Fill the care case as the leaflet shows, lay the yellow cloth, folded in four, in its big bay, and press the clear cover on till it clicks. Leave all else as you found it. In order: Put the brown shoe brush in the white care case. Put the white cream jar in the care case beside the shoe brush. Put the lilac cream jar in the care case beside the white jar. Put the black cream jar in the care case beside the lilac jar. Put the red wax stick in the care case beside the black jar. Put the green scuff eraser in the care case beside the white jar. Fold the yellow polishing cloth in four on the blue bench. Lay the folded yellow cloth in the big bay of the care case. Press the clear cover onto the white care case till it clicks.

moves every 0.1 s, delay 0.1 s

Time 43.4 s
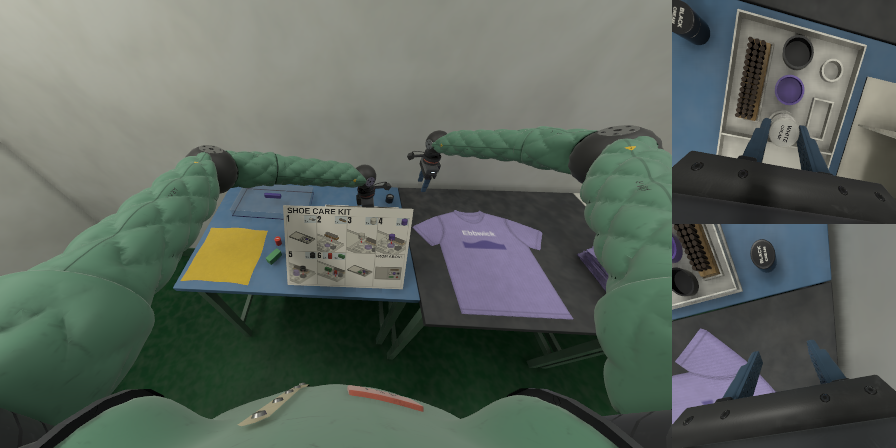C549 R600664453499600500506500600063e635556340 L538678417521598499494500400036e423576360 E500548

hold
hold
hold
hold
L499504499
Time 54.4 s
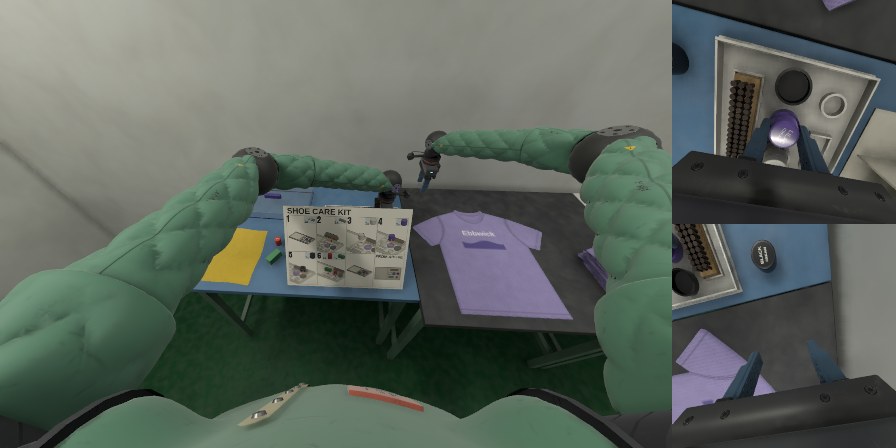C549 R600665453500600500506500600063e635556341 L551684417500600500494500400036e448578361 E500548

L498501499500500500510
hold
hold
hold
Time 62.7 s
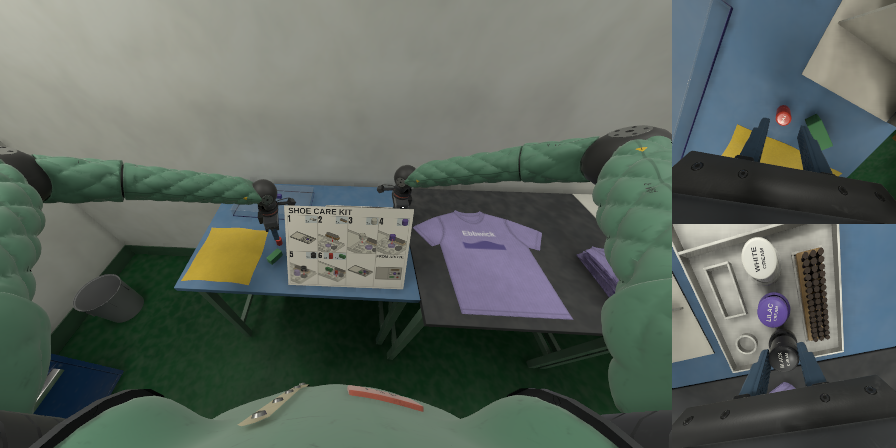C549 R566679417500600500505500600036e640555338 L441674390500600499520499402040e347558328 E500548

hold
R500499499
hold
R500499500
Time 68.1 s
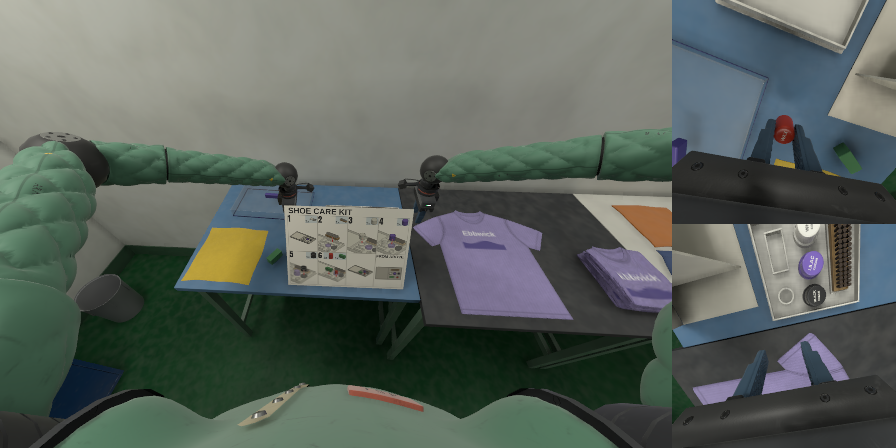C549 R580654394500600501505499600046e663540316 L458671413500600500504500400024e367559344 E500548

R510471448e524494466 L553495502500501499500e546508523
R500480444499500500500e518498472 L552498499500502499500
R492496444e515511478 L550502497
R490512449e511522485 L548503495501501500500
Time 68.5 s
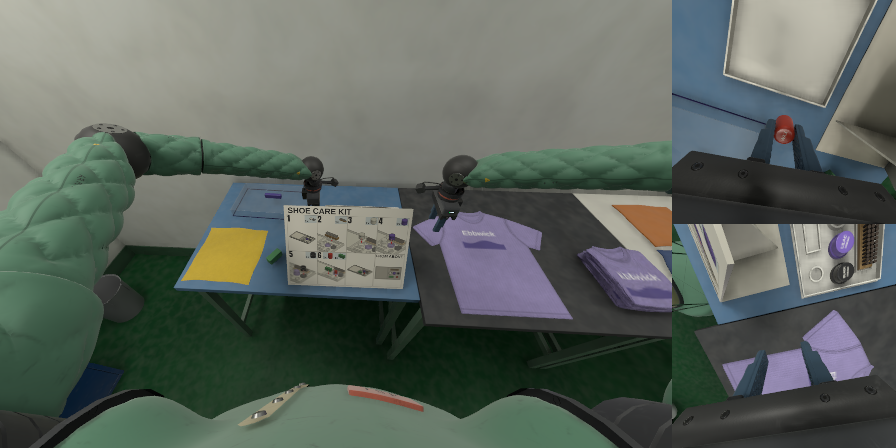C549 R585641372500600501505499600046e675536299 L482668416500600500502500400024e384560353 E500548

R490524453 L550503494
R491531458 L549505492500501500500
R491533462 L547505491500502500500
R491532465 L545505491
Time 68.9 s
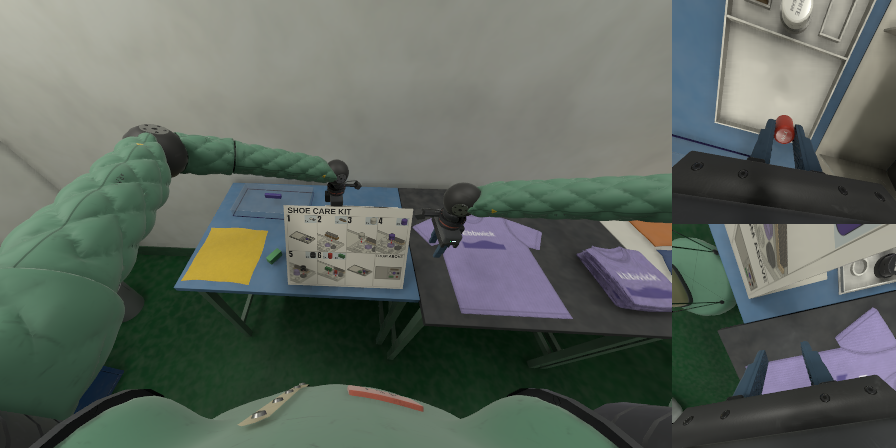C549 R581651352500600500505500600046e679545292 L503671414500600500501500400024e401563359 E500548

R493526471 L545504490500502499500
R495519477e500519499 L546504490
R497509488e501515498 L546505490501501500500
R498503495 L547506490501501500500
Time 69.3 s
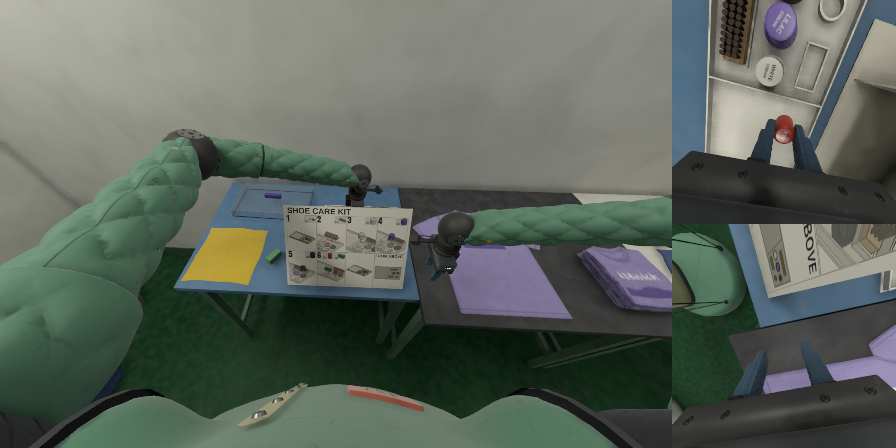C549 R578663340500600500505500600046e680552291 L523673410500600499498499400024e417567362 E500548

L545505491e548512502
L545505491500502500500
L545504491
R499498499 L545505490
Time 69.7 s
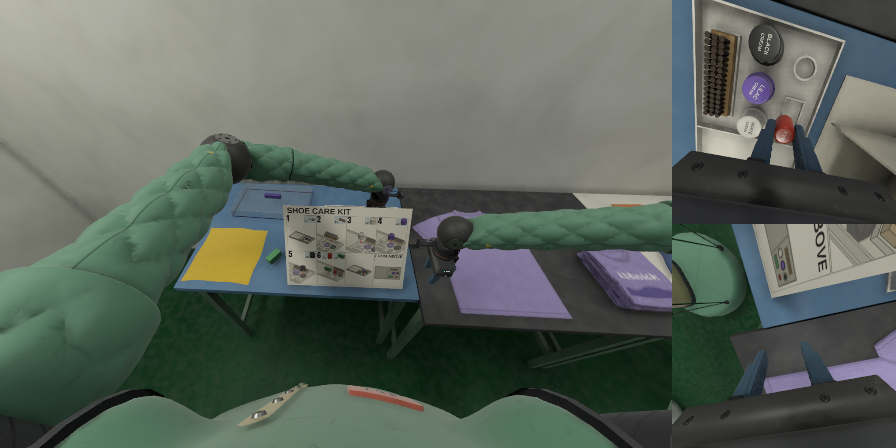C549 R577665339500600500505500600046e679554291 L544677406499600500497500400024e435571363 E500548

L536503491501501499500
L525501494
L512500496
L502499498
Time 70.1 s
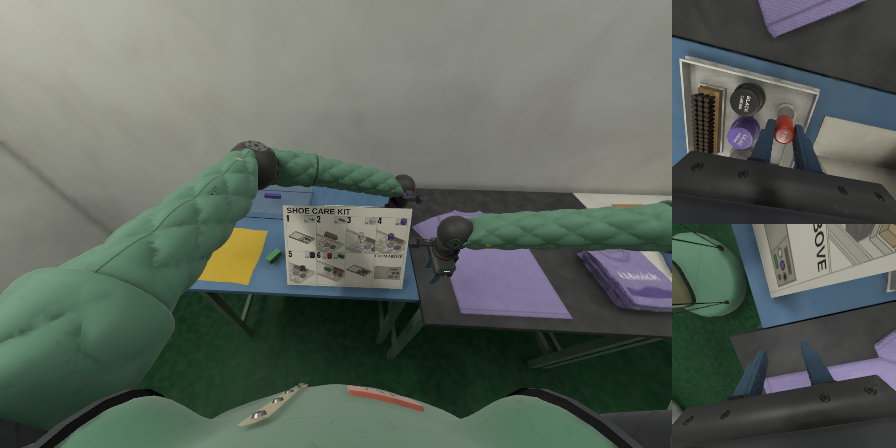C549 R577664339500600500505500600046e679553291 L560679403500600500495500400024e449574362 E500548

hold
hold
hold
hold
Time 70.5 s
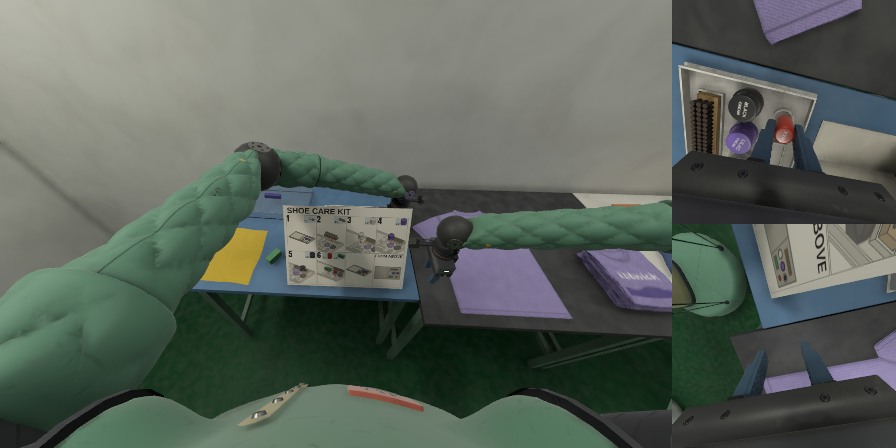C549 R577664339500600500505500600046e679553291 L561679403500600500495500400024e450575362 E500548

L499504500
L498510500
L498513499
L499512499
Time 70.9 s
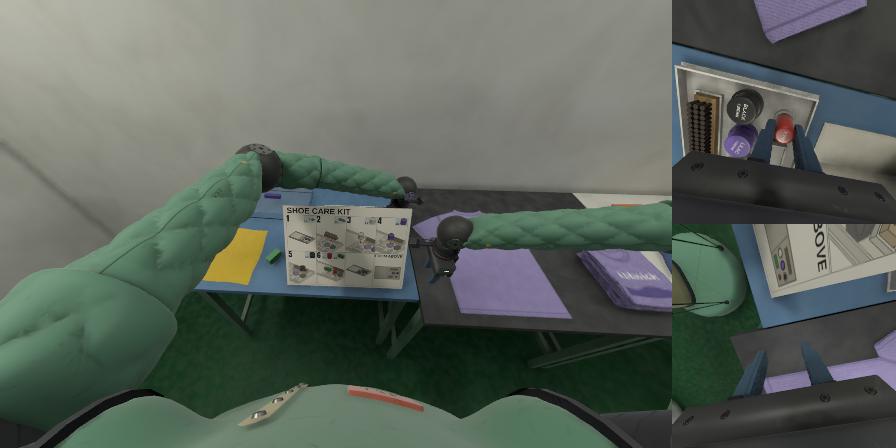C549 R577664339500600500505500600046e679553291 L561681403500600500495500400024e451576362 E500548

L499506500
hold
hold
hold
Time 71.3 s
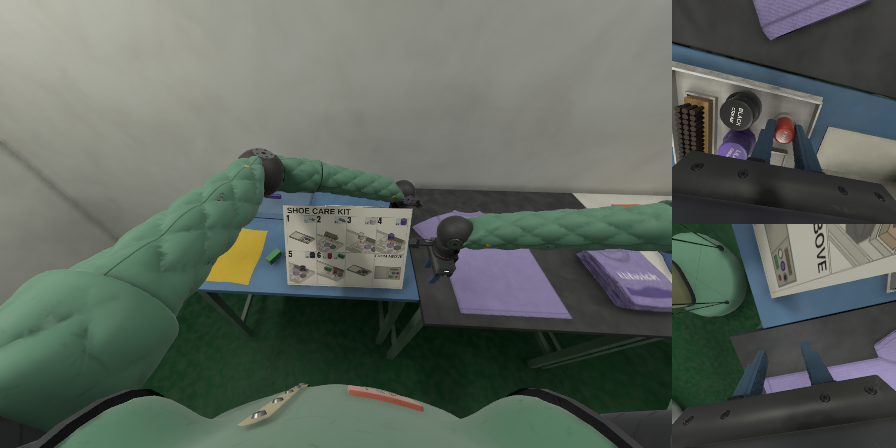C549 R577664339500600500505500600046e679554291 L561685403500600500495500400024e452579361 E500548

L499501499500500500510
hold
hold
hold
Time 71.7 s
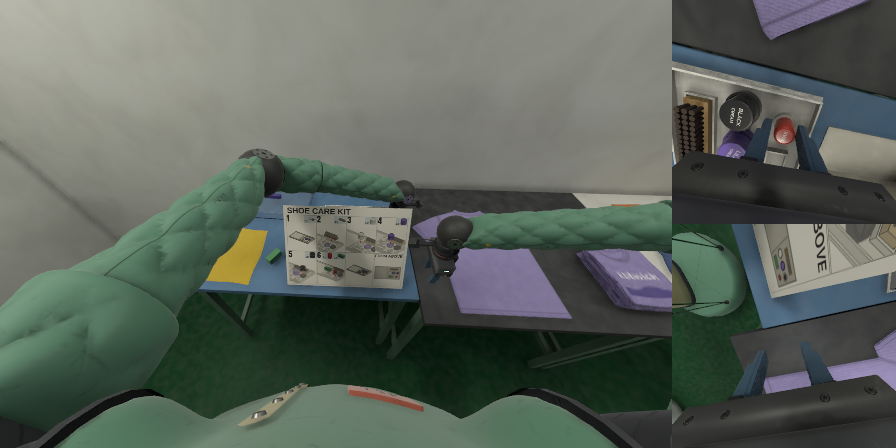C549 R577664340500600500505500600046e679553291 L561685403500600500495500400034e452579361 E500548

hold
hold
hold
hold
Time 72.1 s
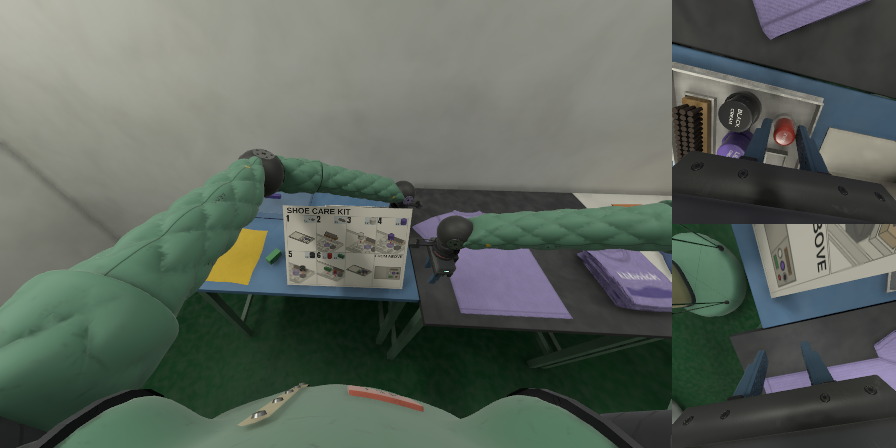C549 R577664339500600500505500600046e679553291 L561685403500600500495500400034e451579361 E500548

hold
L499498499
hold
L498497499
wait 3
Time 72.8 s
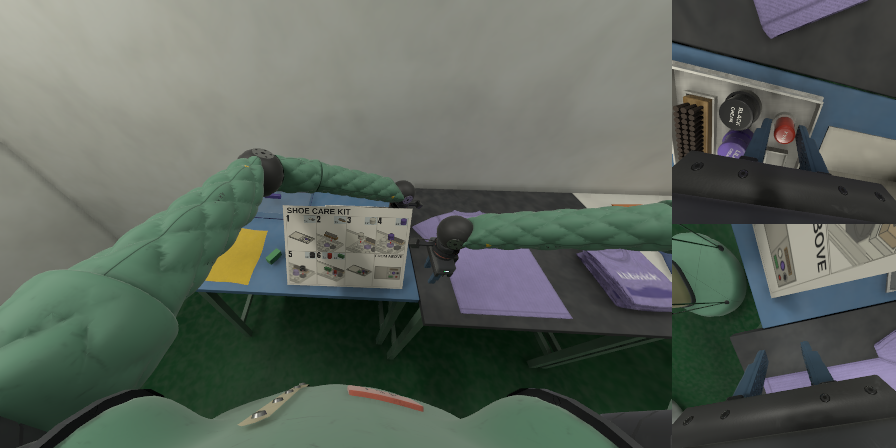C549 R577664339500600500505500600046e679553291 L560685403500600500495500400034e451579361 E500548

L498486499
L495474500
L484471502
L470476503
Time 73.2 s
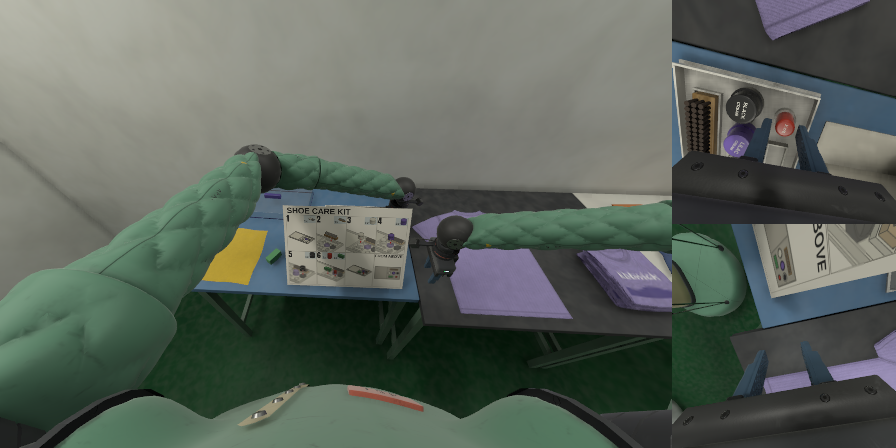C549 R577664339500600500505500600046e679553291 L560680403500600500495500400034e449575362 E500548

L455486506
L445495507500500500503
L442499507e460497499
L440498507500500500504e460496498
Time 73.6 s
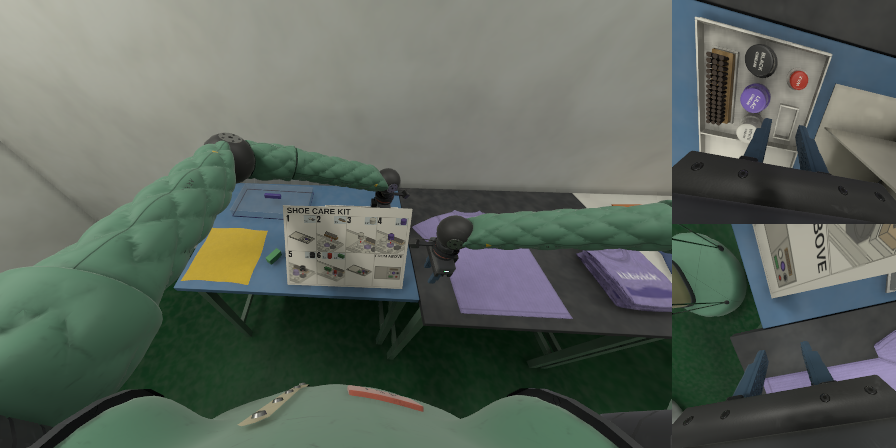C549 R577664339500600500505500600046e679553291 L542674406500600501495501400034e432570363 E500548

L441498507
L441499507
L441499507
L443498507
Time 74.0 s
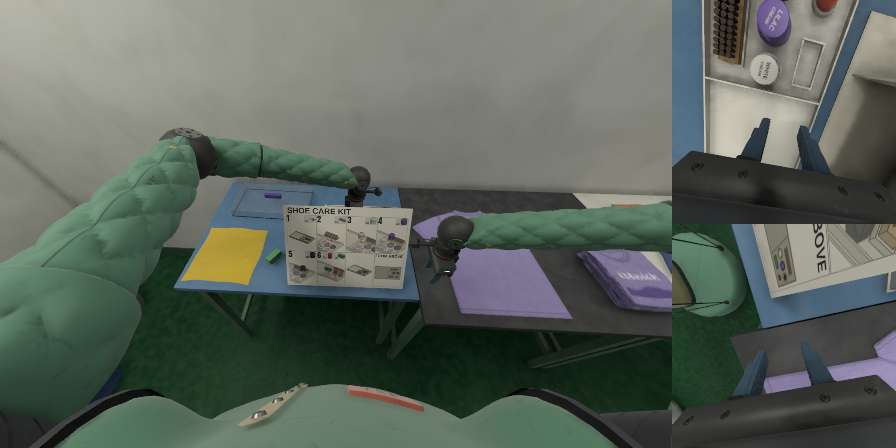C549 R578664339500600500505500600046e680553291 L517673410500600501495501400038e411566361 E500548

L440498507499500501503
L440499507499500501504e464497488
L443499507500500500500e469497489
L441498508
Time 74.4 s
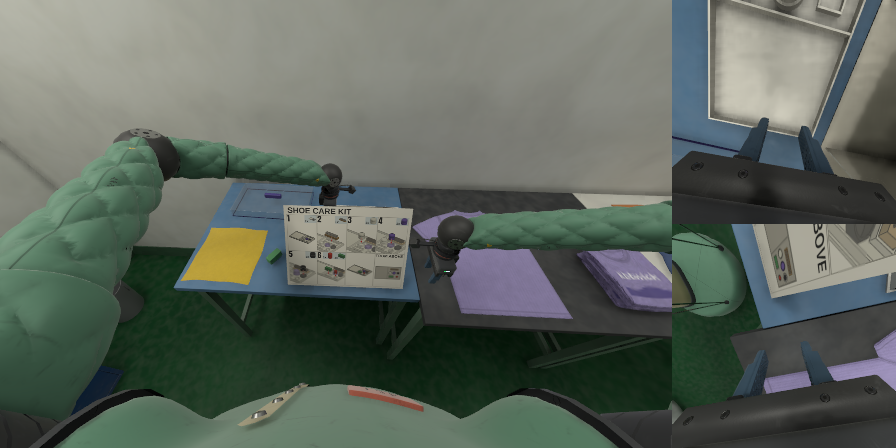C549 R578664339500600500505500600046e680553291 L492673413500600500495500400042e392564356 E500548

L441498507
L442499505
L443498499
L445498491500498500504e466497480
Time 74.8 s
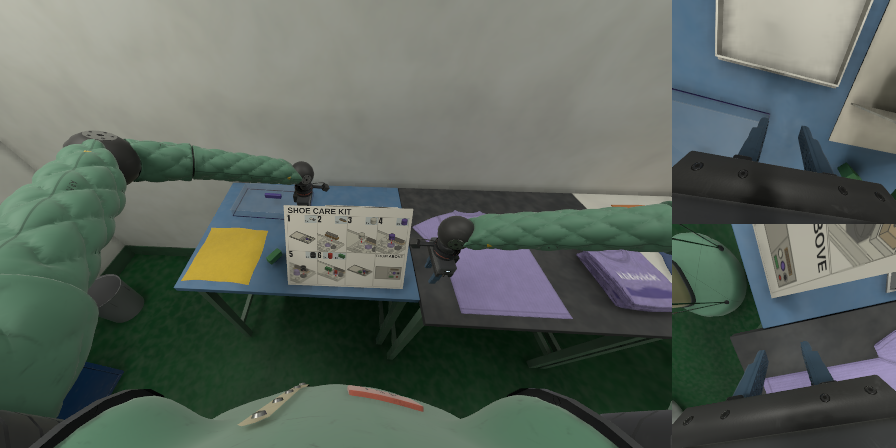C549 R578664339500600500505500600046e680553291 L466673417500600500495500400042e375562348 E500548

L450497478500489498500e463498476
L456495464500480496500e458499470
L463494455501476495500e456500465
L472496451501475494500e459501464
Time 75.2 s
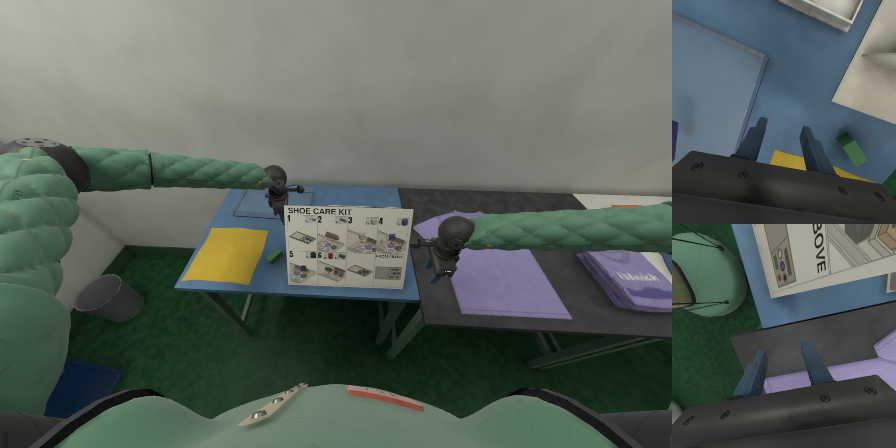C549 R578665339500600500505500600046e681554290 L445673408503600501511500401046e355559336 E500548

L480498450501473494500
L489500453502473495503
L497504455503472495500
L502506457503471495500
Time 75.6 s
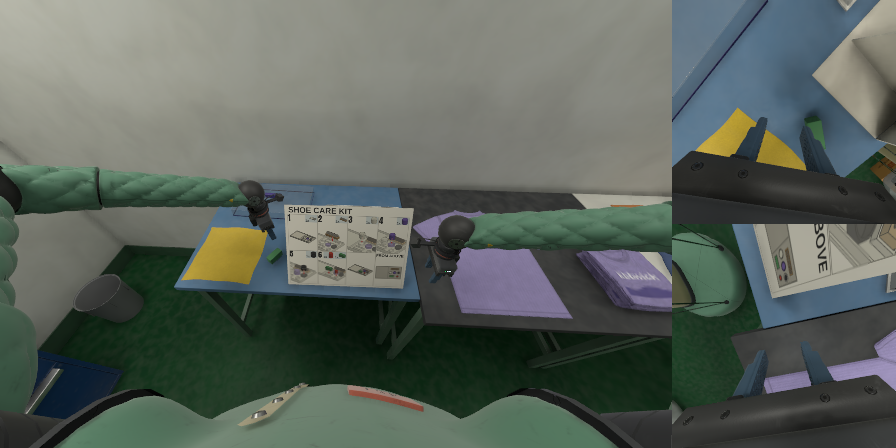C548 R579664340500600500505500600046e681553291 L436671388510599506549501413046e338559320 E500548

L504505466503475495500
L503504474503481497500e494509490
L502502485502489498500
hold
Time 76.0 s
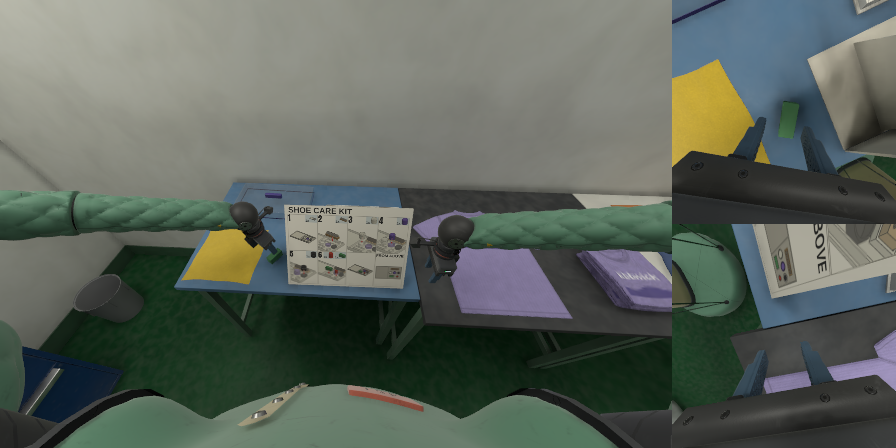C548 R579664340500600500505500600046e681554291 L437674373512598516577500437049e331564310 E500548

hold
hold
hold
hold
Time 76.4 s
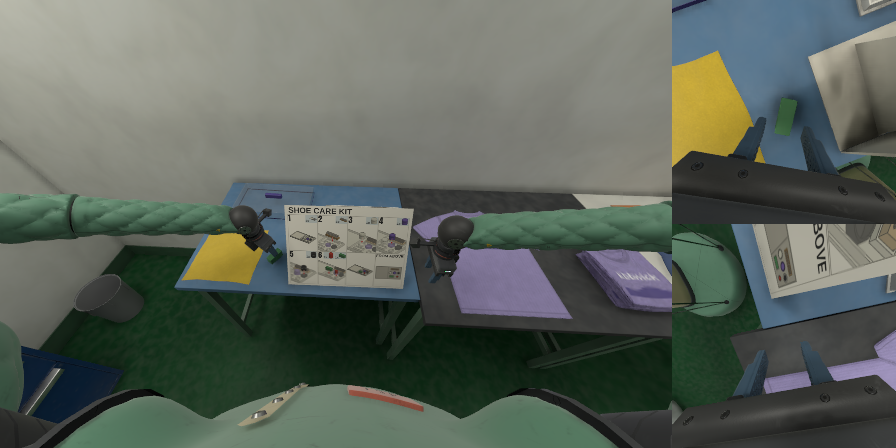C549 R579664340500600500505500600046e681554291 L437675372513598517579500439049e330565309 E500548

L500499498
hold
L500500499
hold
L500499499
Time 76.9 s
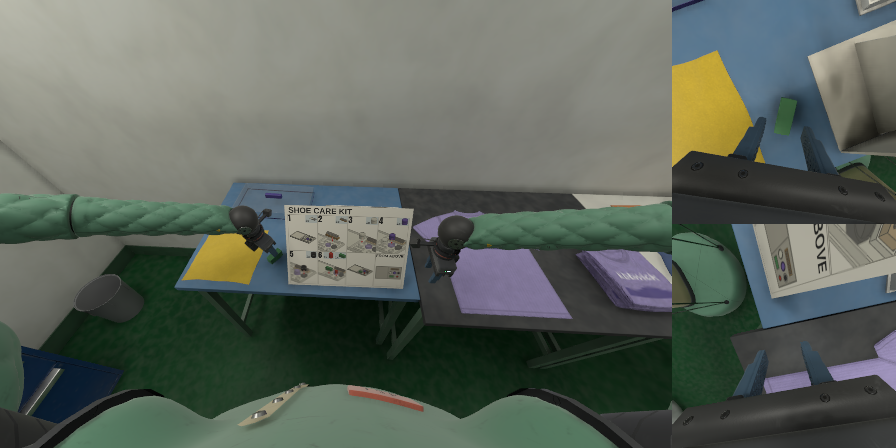C548 R579664340500600500505500600046e681554291 L437675371513598517579500439049e330565309 E500548

hold
L500504498
L501515498
L501523498500499501500
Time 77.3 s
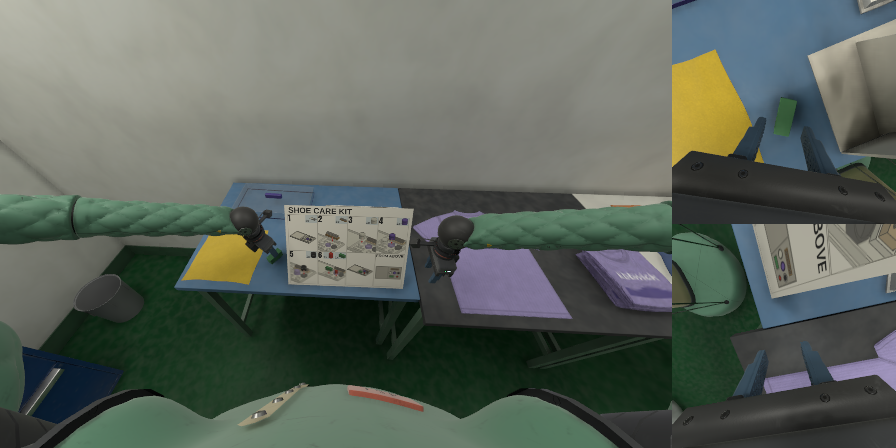C548 R579664340500600500505500600046e681554291 L438677371513598517579500439049e330565309 E500548

L500523498
L500516499500500500500e508509508
L500507499e506503507
hold
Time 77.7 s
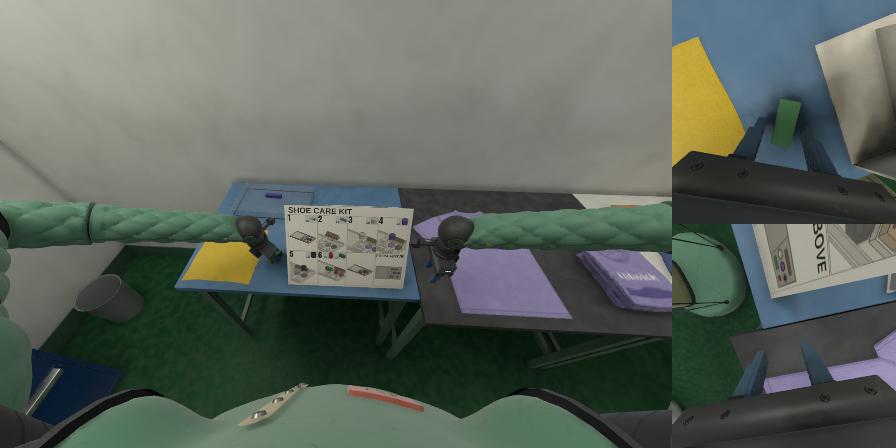C549 R579664340500600500505500600046e681553291 L438686371512598516580500440049e333570311 E500548

hold
L499499498500500500460
L499499499500500500460
L500499499500500500460
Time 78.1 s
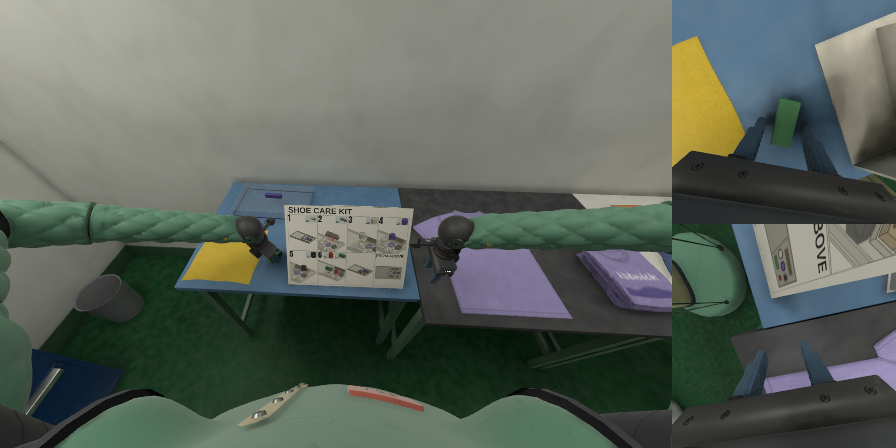C548 R579664340500600500505500600046e681554291 L438685371512598516580500440049e333570312 E500548

hold
L500499499500500500471
hold
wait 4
L499487500
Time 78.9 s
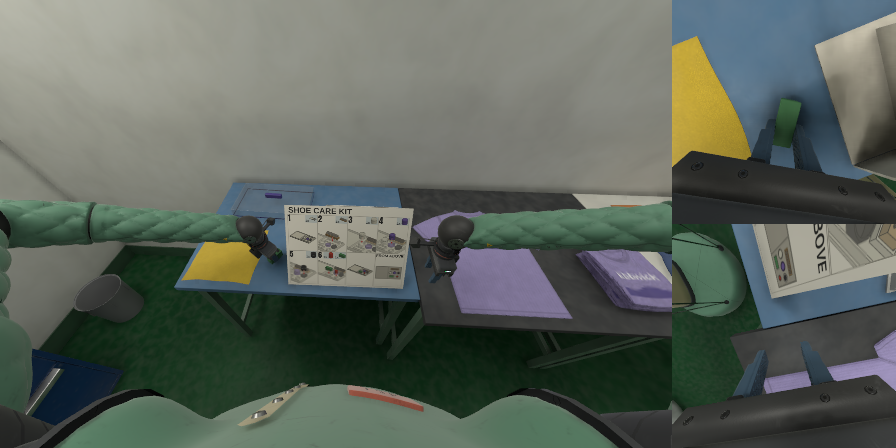C548 R579664340500600500505500600046e681554291 L438685371512598516580500440024e333570312 E500548

L498475504500501500500
L496474517500506500500
L494481530500512500500e507487512
L495489542500517500500e515489521
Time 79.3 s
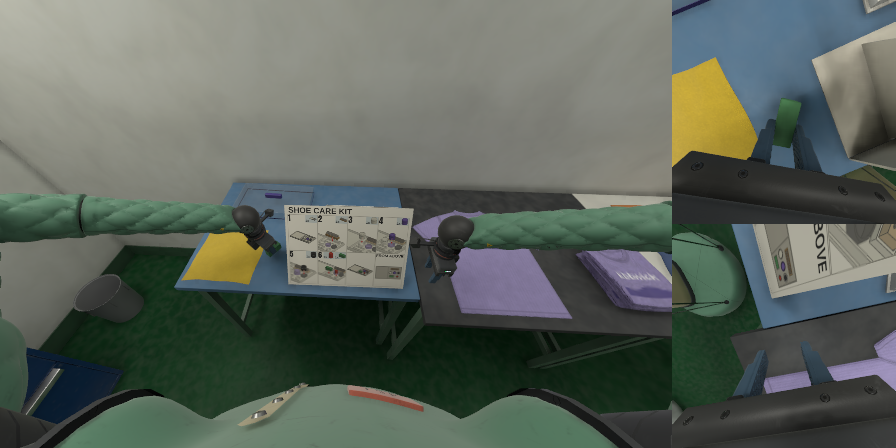C548 R579664340500600500505500600046e681554291 L437677377513598515576500435024e332566311 E500548

L500493552500521500500e522491529
L510492554500525500500
L521488552500529500500
L532486544501530500500
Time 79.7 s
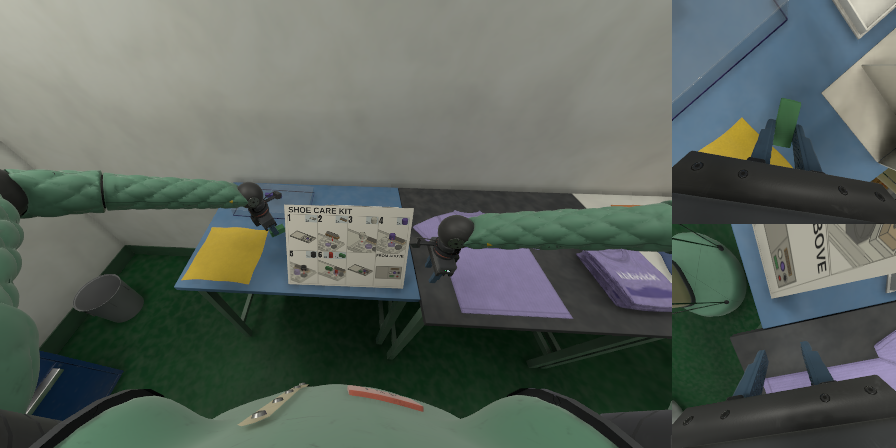C549 R579664340500600500505500600046e681553291 L439674399518598509549499413024e340561321 E500548

L540487535501530500500
L549489525501530500500e546504538
L555493516500528500500e551507538
L557497508500518500500e549509533
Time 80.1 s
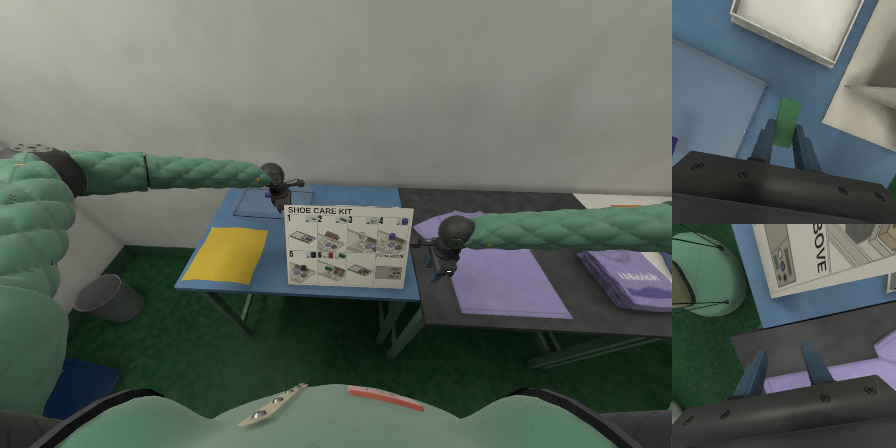C549 R579664339500600500505500600046e681554290 L458670413520598501506500400024e356562336 E500548

L557500502500507499500e544511527
L557502498e543511524
L556502495e544512522
L558503492501500500500e546511521
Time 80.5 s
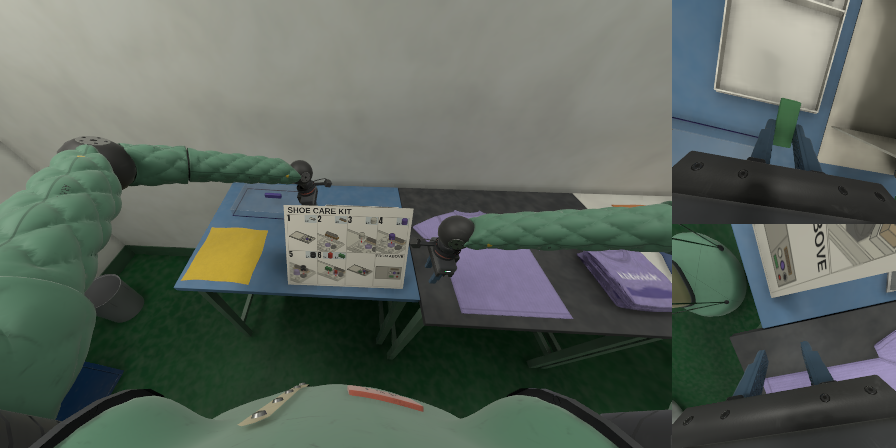C549 R578664339500600500505500600046e681553290 L483670413520598498495499400024e374564348 E500548

L557505490e548511520
L557505489
L557504489
L557505489
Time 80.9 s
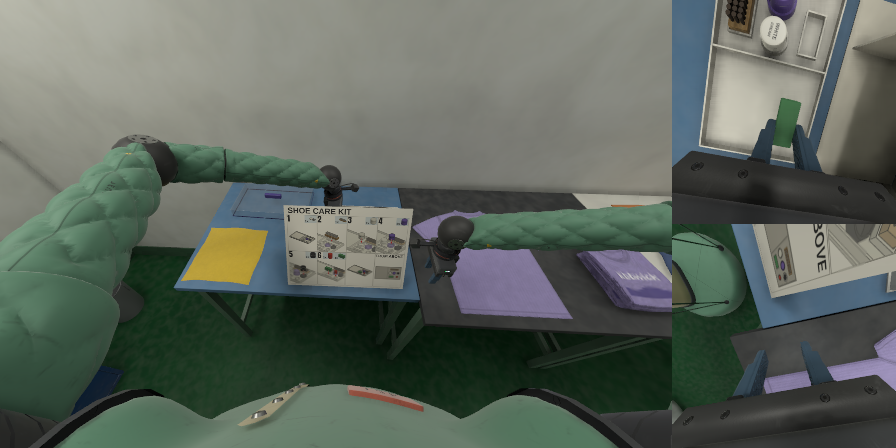C549 R578664339500600500505500600046e680553291 L509673410520598498495499400024e392567356 E500548

L556504489
L552504489e550512510
L546504491e545511507
L531506493e535513504
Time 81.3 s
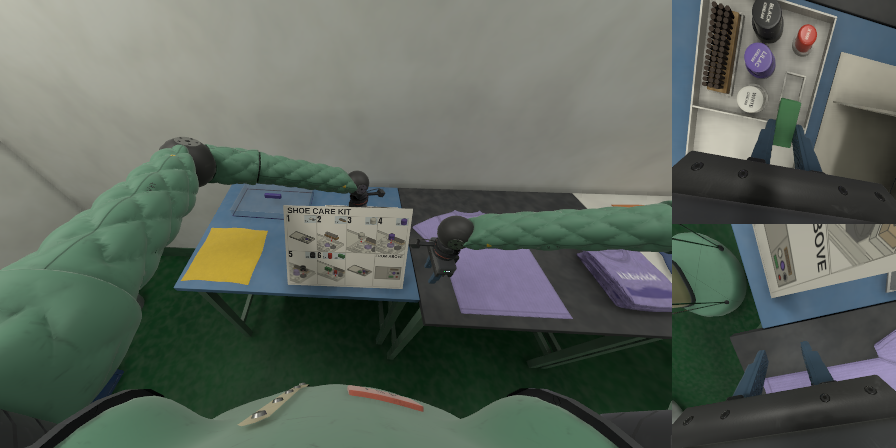C549 R578664339500600500505500600046e680553291 L532676405520598498494499400024e411571360 E500548

L515508496e522513501
L505504498
L500500499
hold
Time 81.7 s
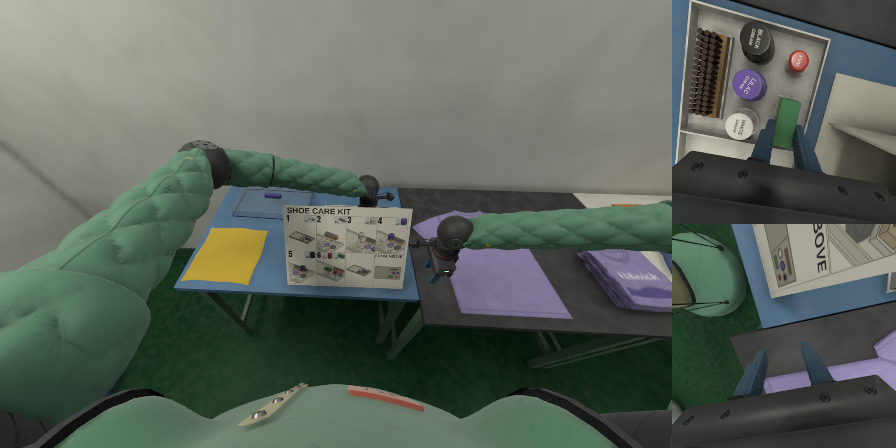C549 R577664339500600500505500600046e679553291 L539679404520598499495500400024e419574361 E500548

hold
hold
hold
L498498500
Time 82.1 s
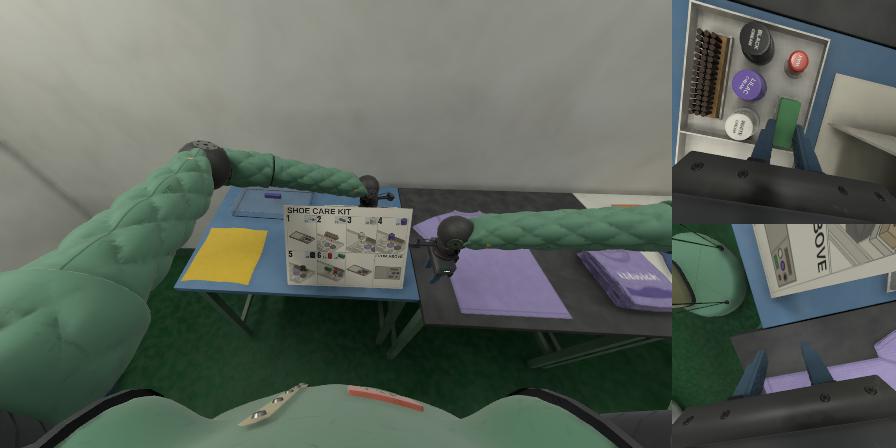C549 R578664339500600500505500600046e680553291 L539679404520598499495500400024e420574362 E500548

hold
hold
hold
L498499498500500506500
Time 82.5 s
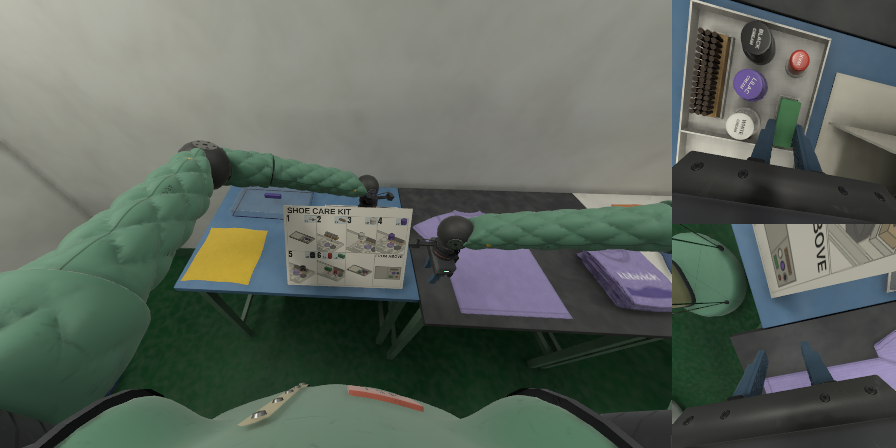C549 R577664339500600500505500600046e680553291 L539679404520598499495500400024e419574361 E500548

L498500498501500512500
L500502499501500510500
L500505499500500505500
L500505498500500500500
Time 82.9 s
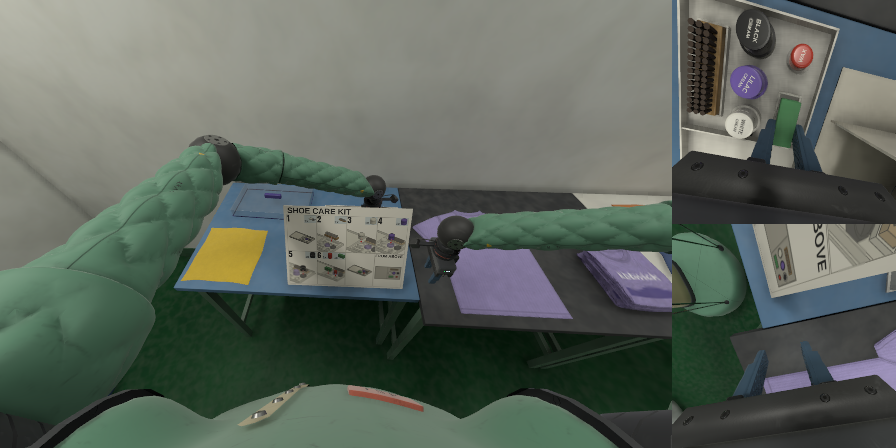C549 R578664339500600500505500600046e679553291 L538680404508600499495500400024e426571363 E500548

L501502498500500497500
L499502499500500492500
L498504499500500490500
L498505499500500492500
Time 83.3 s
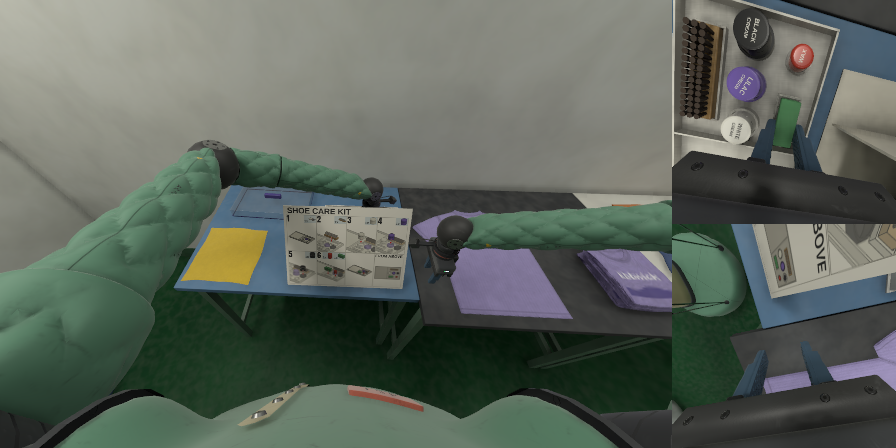C549 R577664339500600500505500600046e679553291 L539683404515599499495500400024e424574362 E500548

L499503499500500496500
L499501499
hold
hold
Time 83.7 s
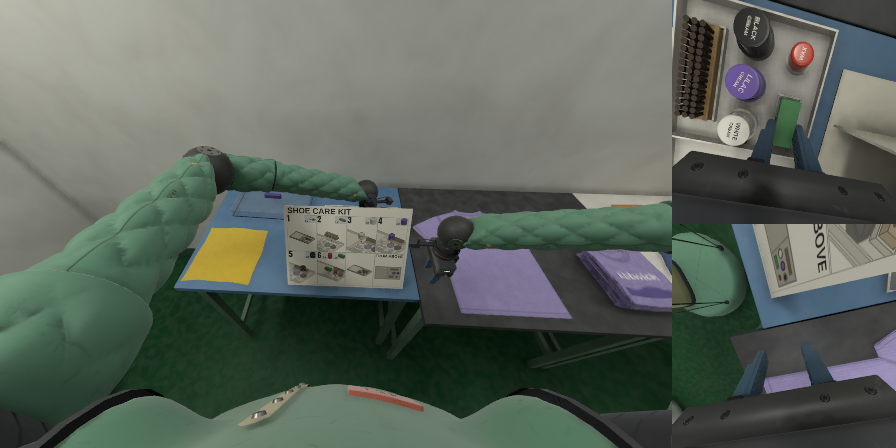C549 R578664339500600500505500600046e680553291 L539684404520598499494500400024e421577361 E500548

hold
L499500499500500500510
hold
hold
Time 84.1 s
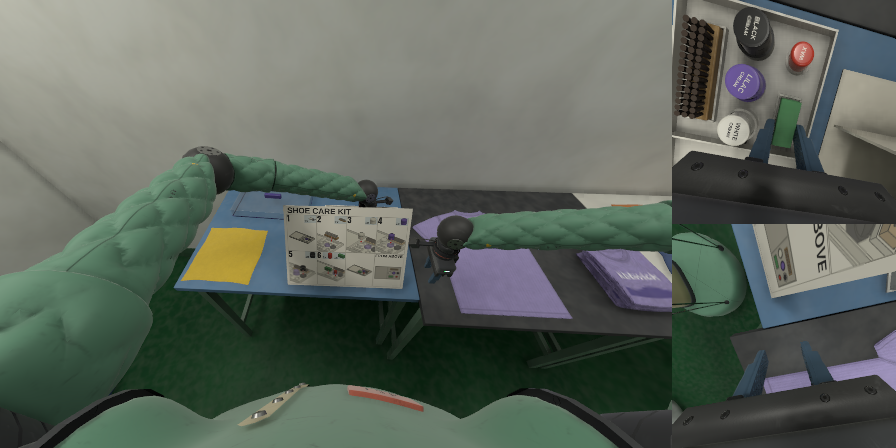C549 R578664339500600500505500600046e680553291 L539684404520598499494500400034e420577361 E500548

hold
hold
hold
L498485499
R497498499 L495471500
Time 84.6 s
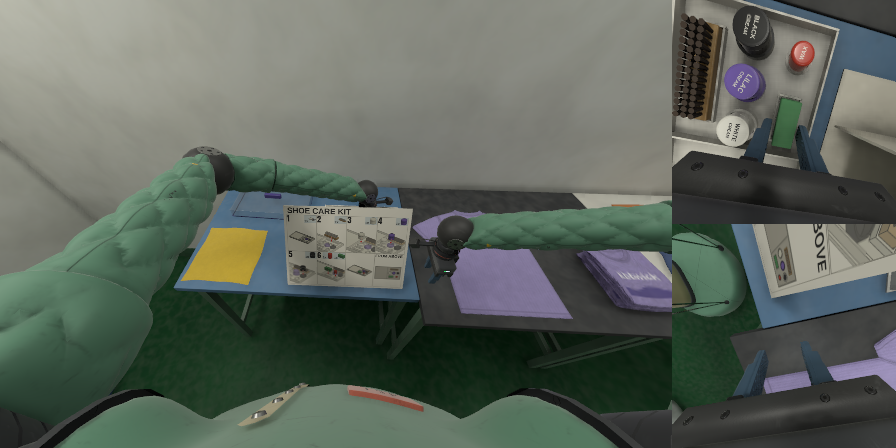C549 R578664339500600500505500600046e680553291 L539684404520598499494500400034e420577361 E500548

R487493498 L483461502500499500500
R475487497 L469458503500497500500
R461480497 L458458505500496500500e467476497
R450475497 L451461507499495500500e463477494
